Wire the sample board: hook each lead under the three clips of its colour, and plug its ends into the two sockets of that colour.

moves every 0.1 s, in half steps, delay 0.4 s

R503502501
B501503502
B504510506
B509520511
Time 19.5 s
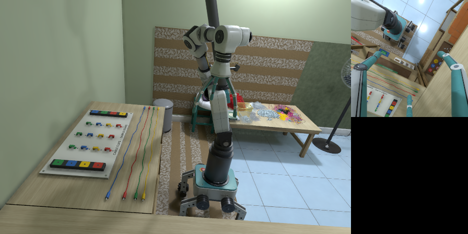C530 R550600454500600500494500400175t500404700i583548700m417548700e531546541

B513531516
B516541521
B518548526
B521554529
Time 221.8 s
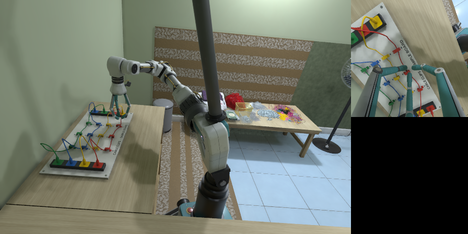C530 R436651506501600500549500413015t500486700i512507699m487507699e491604578

R600442501500500500500t500492500m492504500
R591450501
R576458503
R551472502
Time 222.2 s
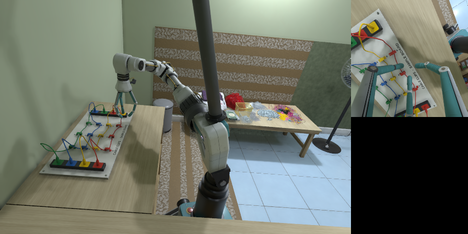C530 R445645505500600500549500413043t500472700i524514699m476514699e494604580

hold
hold
hold
R502502504
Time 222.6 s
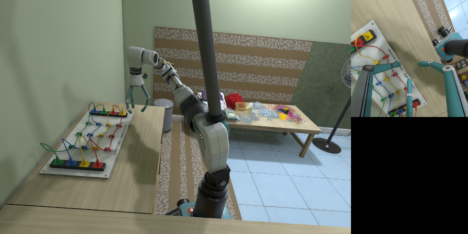C530 R460636505499600500549500413059t500464700i531518699m469518699e497605581

hold
hold
hold
hold
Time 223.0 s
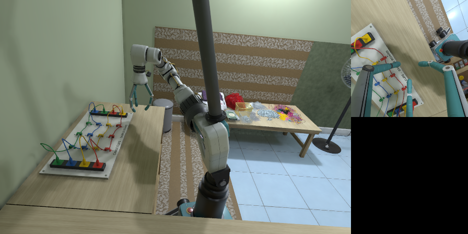C530 R463634505500600500549500413059t500464700i531518699m469518699e497605581

hold
hold
hold
hold
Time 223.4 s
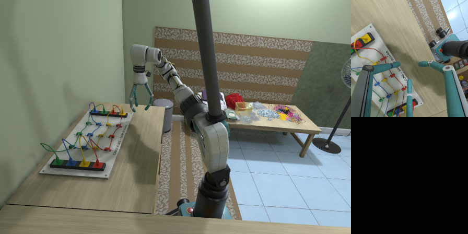C530 R463634505500600500549500413059t500464700i531518699m469518699e497605581

hold
hold
hold
hold
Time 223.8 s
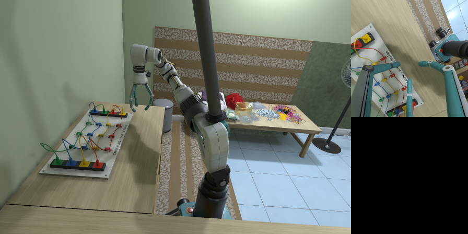C530 R463634505500600500549500413059t500464700i531518699m469518699e497605581

done
